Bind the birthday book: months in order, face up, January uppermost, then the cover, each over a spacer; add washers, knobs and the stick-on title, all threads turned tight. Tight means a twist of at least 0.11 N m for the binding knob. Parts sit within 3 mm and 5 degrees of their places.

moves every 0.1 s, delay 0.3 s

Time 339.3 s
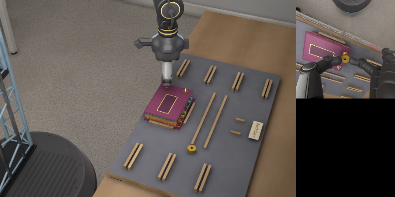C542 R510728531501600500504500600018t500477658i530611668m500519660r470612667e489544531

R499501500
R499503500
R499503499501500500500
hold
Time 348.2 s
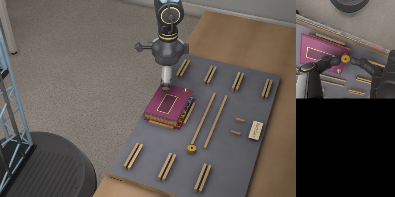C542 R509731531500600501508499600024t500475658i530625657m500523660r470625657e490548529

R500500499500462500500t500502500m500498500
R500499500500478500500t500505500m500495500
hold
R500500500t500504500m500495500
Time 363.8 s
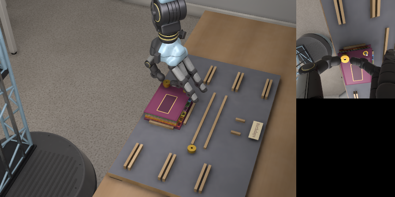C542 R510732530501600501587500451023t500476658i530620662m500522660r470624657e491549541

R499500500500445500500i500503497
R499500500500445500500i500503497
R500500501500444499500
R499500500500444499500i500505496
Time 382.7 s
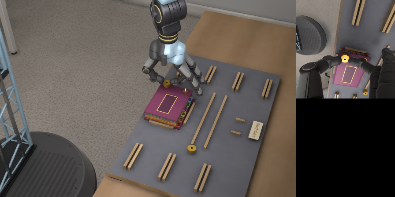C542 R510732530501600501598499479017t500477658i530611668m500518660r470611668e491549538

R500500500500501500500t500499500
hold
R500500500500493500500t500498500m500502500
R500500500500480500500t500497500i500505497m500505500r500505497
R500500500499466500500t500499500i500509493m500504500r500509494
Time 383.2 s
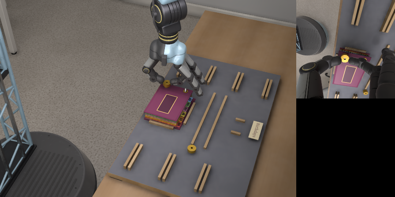C542 R510732530501600501597499477018t500477658i530611668m500518660r470611668e491549538

R499500500499457500500i500510492r500510492
R499500500500452500500i500505496r500507494
R499499500500451500500i500509492r500505496
R499499500500450500500i500505496r500505496
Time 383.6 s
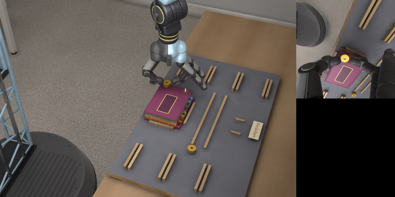C542 R510732530501600501599499510024t500475658i530616664m500522660r470618663e491549537

R499500500500450500500i500505496r500505496
R499500500500451499500
R499500500500451499500
R499500500499454499500
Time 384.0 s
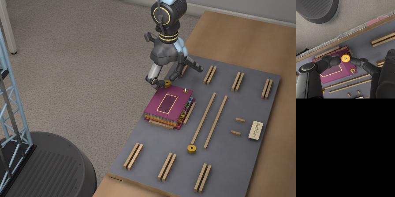C542 R510732530500600501569499572024t500475658i530622659m500522660r470623658e491548534

R499500500499460500500
R499500500500472500500t500504500m500496500
R500500499500487500500t500506500m500495500
Rm500495500
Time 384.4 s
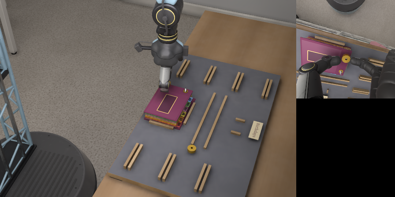C542 R509732530501600501509499600024t500475658i530623659m500522660r470625657e491548531

R500500500t500504499m500499499
Rt500499499m500498499
Rt500500498i500500499m500496498r500497502
Ri500497502r500495505
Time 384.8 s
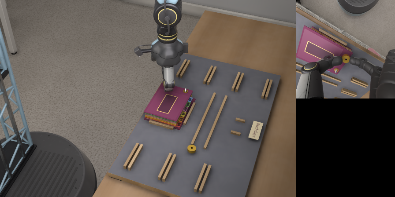C542 R509732531501600501490499599018t500479659i530623659m500520661r470625657e490548530

Ri500497503r500493506
Rt500502499m500494497r500492506
Rt500505498i500500499m500489495
R500500499500501500500t500509496i500497502m500484492r500493505
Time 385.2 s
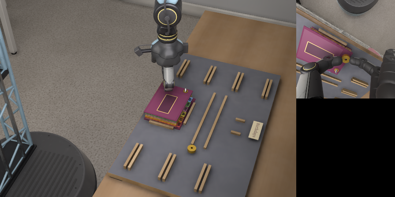C542 R509732531501600501491499600018t500479657i530619662m500520661r470622659e490548530

R500500500500507500500t500510495i500492506m500482490r500492505
R500500500500513500500i500492505m500481490r500492505
R501500500500519500500i500492505r500492505
R501500500500523500500i500492505r500492505
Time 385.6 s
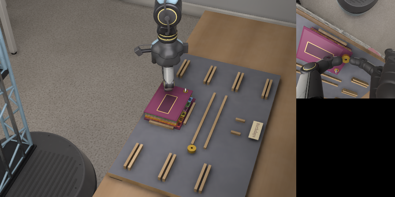C542 R509732531501600501492499600018t500479657i530616664m500520660r470612667e490548530

R501500500501524500500i500492505r500492504
R501500500501524500500i500492505r500493503
R501500500500524500500
R501500501500524500500m500483491r500497502
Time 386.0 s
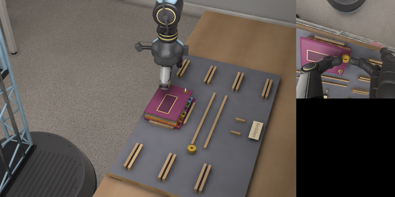C542 R509732531501600500515499599017t500479658i530607670m500519660r470603672e491548532

R501500501500521500500
R501500501501518500500
R501500501500511500500
hold
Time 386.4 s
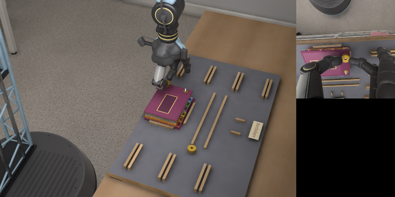C542 R510732531501600500547499588016t500479658i530599675m500519660r470596675e491548533

hold
R500500501501504500500
R500500501501509500500
R500501501500513500500e501501506
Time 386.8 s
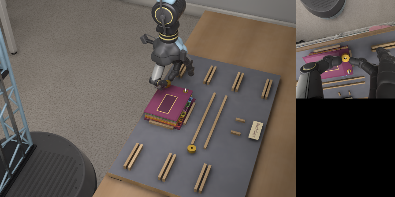C542 R510732531501600500561499579017t500478658i530599675m500519661r470595677e491548533

R500501502500515500500
R500501502500514500500
R500500501500512500500t500509495m500487493
R500500501500508500500t500503498m500496498
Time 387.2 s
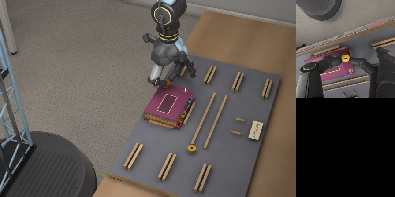C542 R510732530501600501570499571017t500478658i530599675m500519661r470595677e491548533

Rt500500499m500501500
Rt500499500
Rm500502500
Rt500499500m500502500
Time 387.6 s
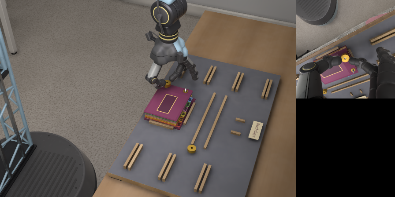C542 R510732531501600501579499561018t500477659i530599675m500518660r470595677e491548535

Rt500497500m500504500
Rt500495500m500505500
Rt500497500i500507496r500508496
Ri500514491m500502500r500517491
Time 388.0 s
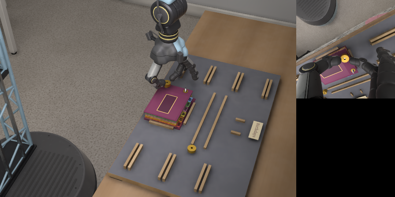C542 R510732531501600501580499561020t500476659i530599675m500520660r470595677e491548535

R500496499t500501500i500515490r500521487
R500489497500501500500i500515490r500518487
R502487491500502500500i500513490
R505491480500503500500r500508493
